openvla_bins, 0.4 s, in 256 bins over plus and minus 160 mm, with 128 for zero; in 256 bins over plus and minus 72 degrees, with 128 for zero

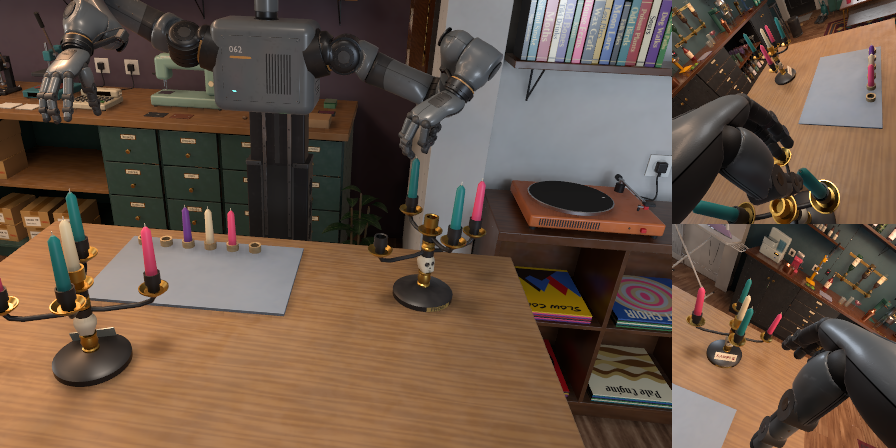R -544 -237 1121, 8 95 29, -18 30 -94, 96, tips 17 -13 122, 29 106 123, 6 107 125, -18 107 121. L 177 -166 1158, -15 81 56, 82 -21 53, 31, tips 16 -21 124, 25 -69 125, 6 -69 125, -13 -42 60. Camera 1557, 3 -90 -44

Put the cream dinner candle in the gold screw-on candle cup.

128 128 128 128 128 128 255 128 128 128 128 128 128 128 128 128 128 128 128 66 113 124 128 128 128 113 128 127 128 128 128 128 128 127 128 128 129 132
